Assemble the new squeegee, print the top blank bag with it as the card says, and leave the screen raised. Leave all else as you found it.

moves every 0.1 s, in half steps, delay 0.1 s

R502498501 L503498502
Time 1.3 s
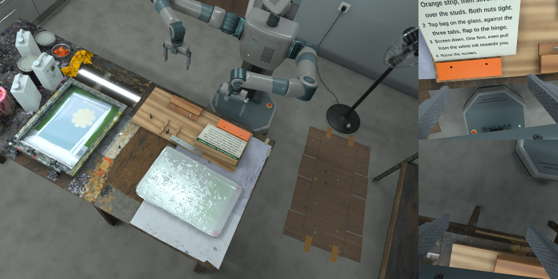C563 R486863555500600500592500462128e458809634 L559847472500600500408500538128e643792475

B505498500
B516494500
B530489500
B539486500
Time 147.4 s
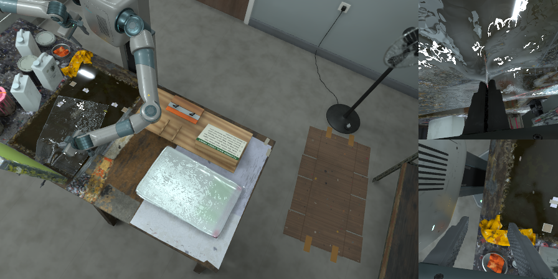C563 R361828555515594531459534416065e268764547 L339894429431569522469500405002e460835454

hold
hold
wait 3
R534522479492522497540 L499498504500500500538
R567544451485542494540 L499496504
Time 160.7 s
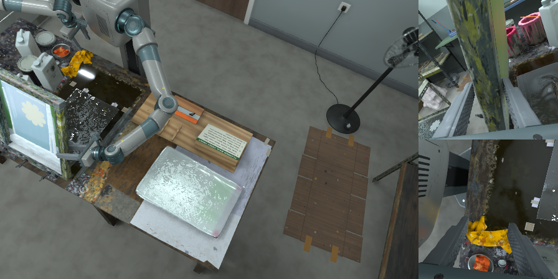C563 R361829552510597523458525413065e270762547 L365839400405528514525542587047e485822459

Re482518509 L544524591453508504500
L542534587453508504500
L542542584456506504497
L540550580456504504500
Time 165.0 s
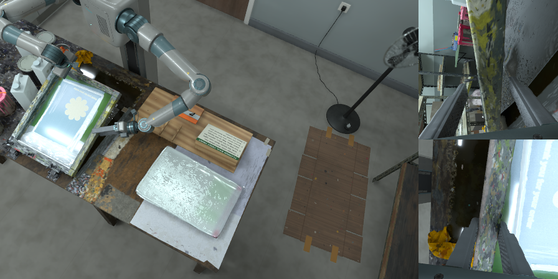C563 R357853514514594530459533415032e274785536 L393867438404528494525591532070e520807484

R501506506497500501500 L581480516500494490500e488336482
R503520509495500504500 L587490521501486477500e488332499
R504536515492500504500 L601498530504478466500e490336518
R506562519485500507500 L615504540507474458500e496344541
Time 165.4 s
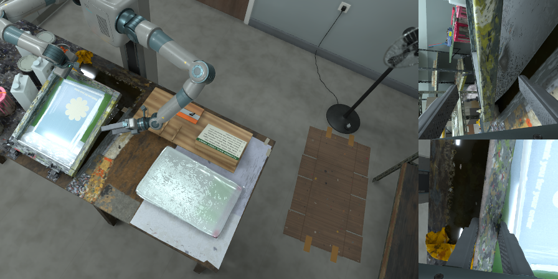C563 R357856514512595527458530414032e274787536 L407865441408538488532588534100e518778483

R509584523482500509500 L628508546508472452500e500356556
R507602524478500511500 L634506553511474452500e498368567
R507606522478500511500 L636504556513474453500e493376568
R505600518480500511500 L635502558516474455500e480382564
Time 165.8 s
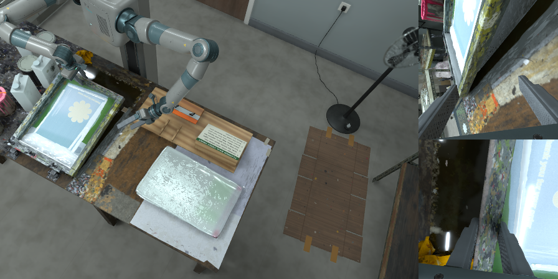C563 R359873518507599515457517411032e275793535 L430866448425562477548575546100e518754494

R503590514482500509500 L632500561518474456500e471388557
R502574511484500509500 L630506565518476459500e466402547
R502560508488500507500 L630512569518476459500e465418537
R500542507491500506500 L627524572519478462500e469438525
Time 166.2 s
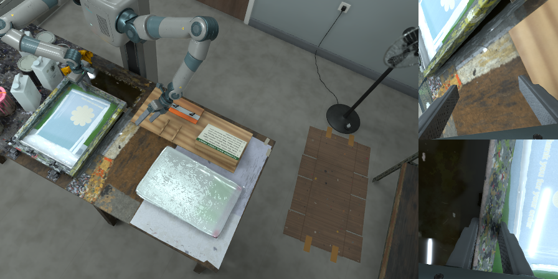C563 R360888519502600504456505410032e278800533 L453867459446580474556557560100e515737505

R501530506 L626530574520478463500
R499520504496500502500 L624534577522478464500
R499514504498500503500 L622532581522478464500
R499510504 L621528585523478467500
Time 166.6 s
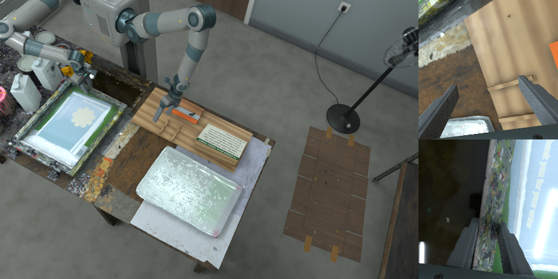C563 R360893519500600501456501410032e279804533 L474873471468592479556537574100e511730510

R498506506499500502500 L620526587524478468500
R498504506 L620522590526478469500
R498502506499500502533 L617520592526478469500
L614516595526480469500
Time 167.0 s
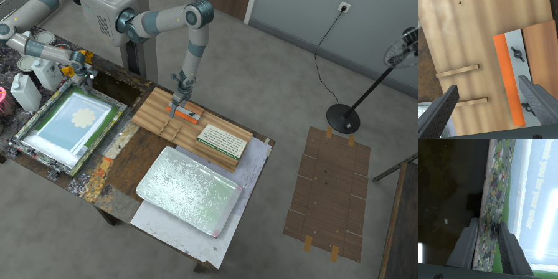C563 R360894519500600500456500410049e279804533 L495877486487599489551516585100e508727509

R501494503 L605512591524480473500
R501468503 L573506564518486481500
R500440500 L536502532
R499420502
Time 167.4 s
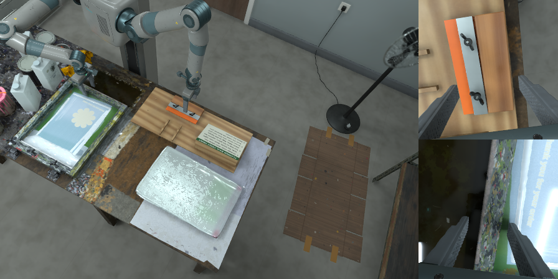C563 R360890519499600500456499410065e279802533 L509879498500600500543501590100e505726505

R496412499497496501481
R484412491486482500500
R470410480473468501500
R463408472463458501500
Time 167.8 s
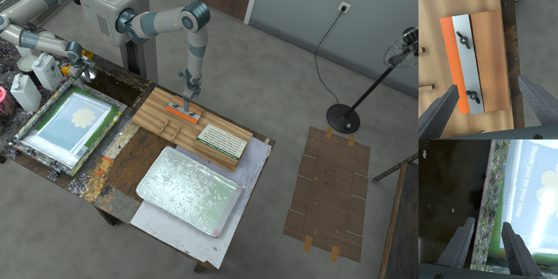C563 R357875518500600492464493407046e276790535 L509879498500600500543500590100e505726504

R464402471460454502500e450420548
R473398472460452502500e452422552
R485392473460452502500e453424555
R499388473460452502500e462432552
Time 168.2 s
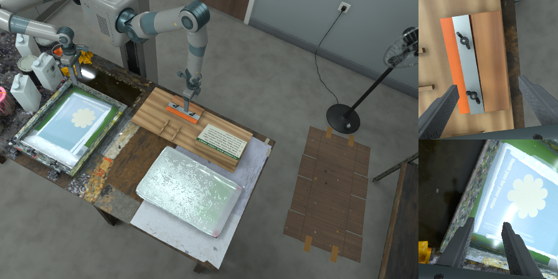C563 R352858512504595469491470405046e267777544 L509879498500600500543500590100e505726504

R514384473460452499500e471438550
R526382476460454499500e476440546
R532380481461456500500
R536378486461456500500
